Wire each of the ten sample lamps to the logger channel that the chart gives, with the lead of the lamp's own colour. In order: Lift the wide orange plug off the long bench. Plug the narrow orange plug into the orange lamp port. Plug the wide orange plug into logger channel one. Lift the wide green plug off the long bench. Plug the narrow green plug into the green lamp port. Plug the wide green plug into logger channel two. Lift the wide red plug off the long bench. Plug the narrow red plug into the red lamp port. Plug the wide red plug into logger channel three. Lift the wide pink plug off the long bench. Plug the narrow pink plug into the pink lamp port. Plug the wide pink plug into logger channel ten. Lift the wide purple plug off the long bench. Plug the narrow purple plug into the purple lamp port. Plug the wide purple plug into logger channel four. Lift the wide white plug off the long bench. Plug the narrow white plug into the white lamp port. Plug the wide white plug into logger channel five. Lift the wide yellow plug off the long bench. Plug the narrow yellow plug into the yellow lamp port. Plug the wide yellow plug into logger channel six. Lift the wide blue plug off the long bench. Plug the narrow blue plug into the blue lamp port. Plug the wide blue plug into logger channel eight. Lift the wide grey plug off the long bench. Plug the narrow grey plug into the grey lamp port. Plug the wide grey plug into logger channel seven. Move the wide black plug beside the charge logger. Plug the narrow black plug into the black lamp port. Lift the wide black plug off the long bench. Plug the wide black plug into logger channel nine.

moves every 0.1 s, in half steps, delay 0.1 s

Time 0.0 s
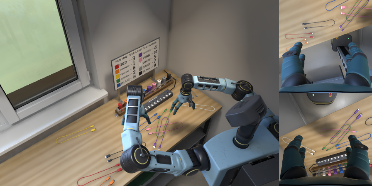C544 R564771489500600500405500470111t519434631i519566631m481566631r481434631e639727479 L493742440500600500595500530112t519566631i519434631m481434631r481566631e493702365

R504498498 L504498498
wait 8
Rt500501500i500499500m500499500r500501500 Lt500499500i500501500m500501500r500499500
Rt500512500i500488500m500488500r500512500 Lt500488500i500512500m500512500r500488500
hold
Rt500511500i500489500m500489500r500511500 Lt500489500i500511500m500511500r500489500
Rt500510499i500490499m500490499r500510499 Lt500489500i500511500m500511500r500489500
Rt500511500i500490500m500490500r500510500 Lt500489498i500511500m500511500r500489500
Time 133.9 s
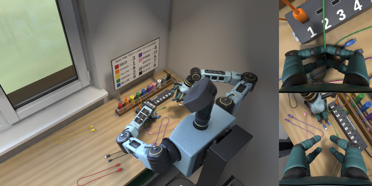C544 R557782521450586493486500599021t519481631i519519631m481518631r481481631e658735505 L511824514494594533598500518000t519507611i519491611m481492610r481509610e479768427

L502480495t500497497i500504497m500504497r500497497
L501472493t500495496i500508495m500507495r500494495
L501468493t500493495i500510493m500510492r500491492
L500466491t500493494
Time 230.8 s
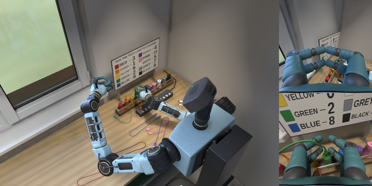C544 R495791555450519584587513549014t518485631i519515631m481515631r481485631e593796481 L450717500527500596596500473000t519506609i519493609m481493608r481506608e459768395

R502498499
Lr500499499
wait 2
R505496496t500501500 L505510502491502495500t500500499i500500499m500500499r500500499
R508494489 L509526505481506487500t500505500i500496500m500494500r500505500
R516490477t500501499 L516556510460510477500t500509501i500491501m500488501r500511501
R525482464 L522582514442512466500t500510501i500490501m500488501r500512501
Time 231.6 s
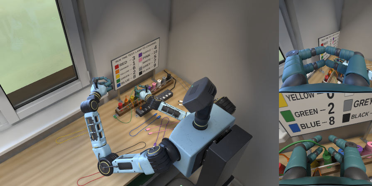C544 R495791555450519584587513549014t518484631i519515631m481515631r481484631e593796481 L450719500528503596596497472000t519507608i519492609m481493608r481508608e459767395

R534476446 L528602518426510460500r500509501
R544472435502498499500t500496500i500503500m500504500r500497500e540516477 L531614519415506461500i500496500m500496500r500504500
R551472430499490494500e557514489 L533620518410500465500m500499500
R558474431498478486500t501496500i500503500m500503500 L533622518407496471500
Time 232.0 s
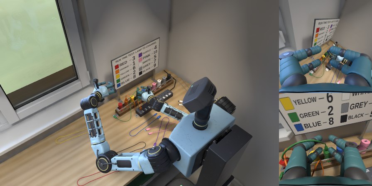C544 R499788548450519584586513549015t518484631i519515631m481515631r481484631e597798478 L454734503537529588591468472018t519517609i519483610m481481609r481519609e458763397

R564480434493460472500 L532622516407488477500m500501500r500499500
R567484440491444462500 L531622514407482486500
R570488442492432455500e622452590 L532622511409474494500
R570492442490426451500e620430605 L531620510410468503500m500501500r500499500
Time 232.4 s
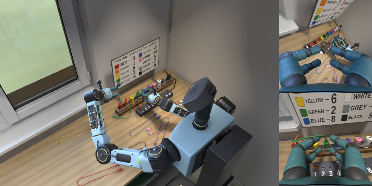C544 R508785537439528574578505562022t519480631i519518631m481518631r481482631e611799480 L459754506541562567585448497019t519517609i519483609m481482609r481518609e458757405

R569492441489424450500t499501501e612412606 L528618507414460510500
R569494441489424448500e598400600 L526616503416454520500
R568494439489422448500t499501500 L523612502422450526500
R568494439489422448500 L522608500429448532500
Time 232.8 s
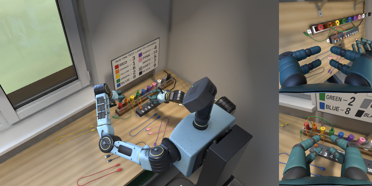C544 R518785528426549546548492587021t519481631i519518631m481518631r481481631e629788495 L463774507529589537583458537019t519517609i519483609m481482609r481517609e461752416

R568494439487422449500 L519604498441450535500
R568494439487424449500 L516600497454456533500
R567494440488426451500 L512598497470470525500
R563494441489430452500 L507596497483482515500
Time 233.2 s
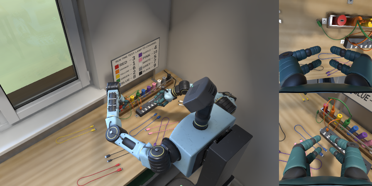C544 R529785517431571512507490599021t518481631i519519631m481518631r481481631e638773506 L465792506507599507573490568019t519517609i519483609m481483609r481517609e469751427

R552496451490440460500 L503594496
R538496464493456470500 L503590496
R523498478493472481500 L501572497
L501554497
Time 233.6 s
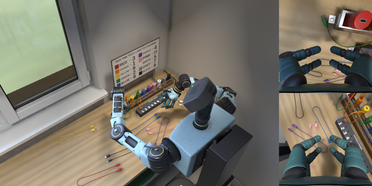C544 R538785509448585488473497596021t518481631i519519631m481518631r481481631e637767510 L466807506500600500567500574019t519517609i519483609m481483609r481517609e473755430

L501530497
hold
hold
hold
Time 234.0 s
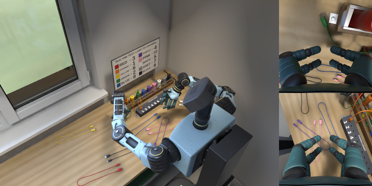C544 R539785508453587483467500594021t518481631i519519631m481518631r481481631e635767511 L466814506500600500567500574019t519517609i519483609m481483609r481517609e475758430

hold
hold
hold
R498498496 L498498496
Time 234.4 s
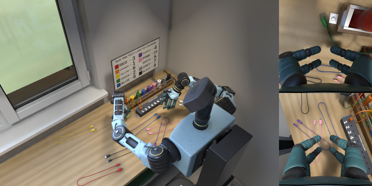C544 R539785508453587483467500594021t518481631i519519631m481518631r481481631e635767511 L466814506500600500567500574019t519517609i519483609m481483609r481517609e475758430

hold
hold
R498500496
hold
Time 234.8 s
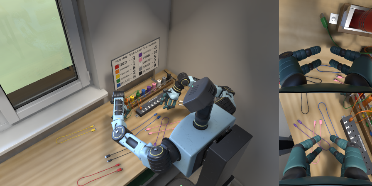C544 R539785508453587483467500594021t518481631i519519631m481518631r481481631e635767511 L466814506500600500567500574019t519517609i519483609m481483609r481517609e475758430

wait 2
L504506498
R501498497 L510512502500498500500
L518526509500494500500e518498516
L526538517500492500500
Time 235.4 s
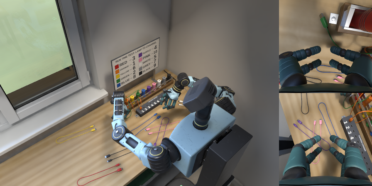C544 R539785508453587483467500594021t518481631i519519631m481518631r481481631e635767511 L466815506500600500567500574019t519517609i519483609m481483609r481517609e475758430

L527546520501490502500
L526546518501490502500
L519542511
L512536506
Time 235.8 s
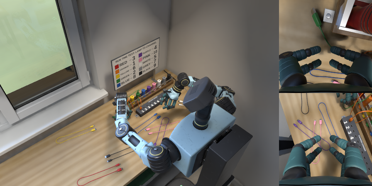C544 R539785508453587483467500594021t518481631i519519631m481518631r481481631e635767511 L470821509500600500564500577019t519517609i519483609m481483609r481517609e480758433

L504530500
L502524499
L501518497
L501512497
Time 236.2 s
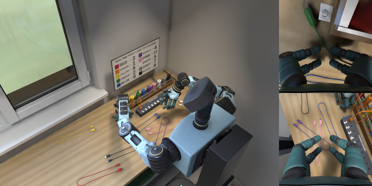C544 R539785508453587483467500594021t518481631i519519631m481518631r481481631e635767511 L471827510500600499562501578019t519517609i519483609m481483609r481517609e483759435

hold
L500506496
hold
Lt500495500i500505500m500505500r500495500
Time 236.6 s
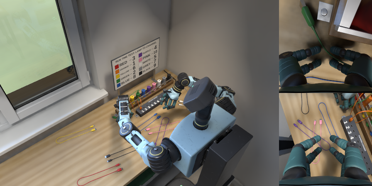C544 R539785507453587483467500594021t518481631i519519631m481518631r481481631e635767511 L472828511499600500563500578018t519517609i519483609m481483609r481517609e484760436

hold
hold
Lt500496501i500505501m500504501r500496501
Lt500496501i500504501m500504501r500496501
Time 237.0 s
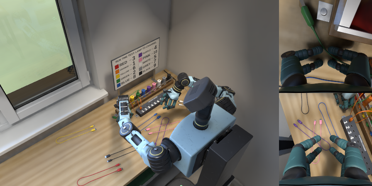C544 R539785508453587483467500594021t518481631i519519631m481518631r481481631e635767511 L472828511499600500563500578008t519512608i519488608m481487608r481512608e484760436

Lt500496501i500504501m500504501r500496501
Lt500495501i500505501m500504501r500496501
Lt500495500i500505500m500504500r500496500
Lt500495500i500505500m500505500r500496500
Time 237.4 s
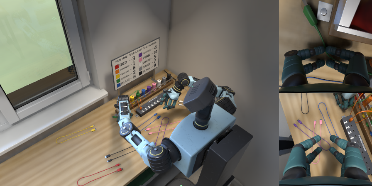C544 R539785507453587483467500594021t518481631i519519631m481518631r481481631e635767511 L472828511499600500563500578000t519507609i519492609m481492609r481508609e484760436

Lt500500499i500501500m500505500r500495500
Lm500505500r500495500
Lm500505500r500495500
Lt500499500m500505500r500495500
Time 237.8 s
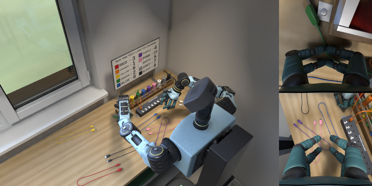C544 R539785507453587483467500594021t518481631i519519631m481518631r481481631e635767511 L472828511499600500563500578000t519508609i519492610m481494610r481506609e484760436

Lt500499500
Lt500499499i500502498m500502498r500497498
Lt500497498i500505497m500505496r500495496
Lt500495496i500508495m500508494r500492494
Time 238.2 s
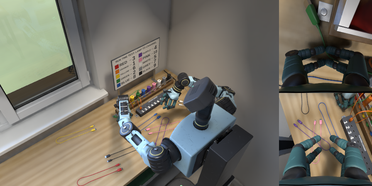C544 R539785507453587483467500594021t518481631i519519631m481518631r481481631e635767511 L472828511500600500563500578000t519508609i519492609m481494610r481506610e484759436

hold
hold
L499500494
L501496488
L501488479
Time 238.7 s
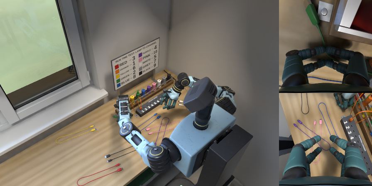C544 R539785507453587483467500594021t518481631i519519631m481518631r481481631e635767511 L472828510500600500563500578000t519507609i519493609m481495609r481505609e484760436

L502480471
L502476471
L501480475
L502486486
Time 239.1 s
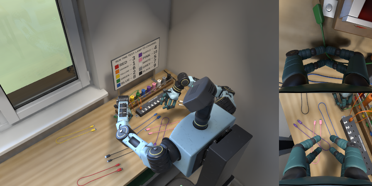C544 R539785508453587483467500594021t518481631i519519631m481518631r481481631e635767511 L472826507499600500562500578000t519507609i519493609m481495610r481506610e479762431

hold
hold
hold
hold
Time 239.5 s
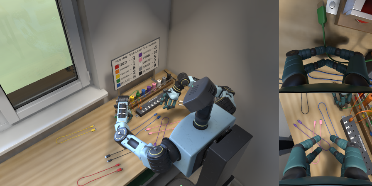C544 R539785508453587483467500594021t518481631i519519631m481518631r481481631e635767511 L472824506499600500562500578000t519507609i519493609m481495610r481506610e477762429

L500500496
hold
hold
hold
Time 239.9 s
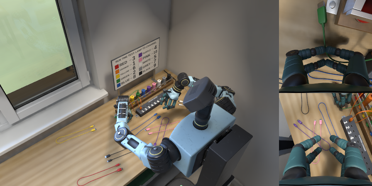C544 R539785508453587483467500594021t518481631i519519631m481518631r481481631e635767511 L472824506499600500562500578000t519507609i519493609m481495610r481506610e477762429

L501498497
hold
hold
hold
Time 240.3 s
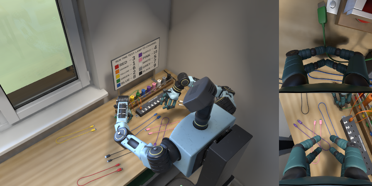C544 R539785508453587483467500594021t518481631i519519631m481518631r481481631e635767511 L472824506499600500562500578000t519507609i519493609m481495610r481506610e477762429

hold
hold
hold
hold
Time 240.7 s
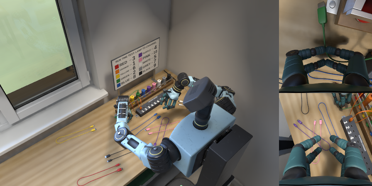C544 R539785508453587483467500594021t518481631i519519631m481518631r481481631e635767511 L472824506499600500562500578000t519507609i519493609m481495610r481506610e477762429

L499500489
L499500479
L498500459
L498500444
L496500431
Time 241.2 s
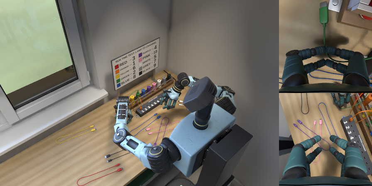C544 R539785508453587483467500594021t518481631i519519631m481518631r481481631e635767511 L472824504499600500562500578000t519507609i519493609m481495610r481506610e475764427

L497502424499500498500e456516430
L495504425
L497506428
L498510439
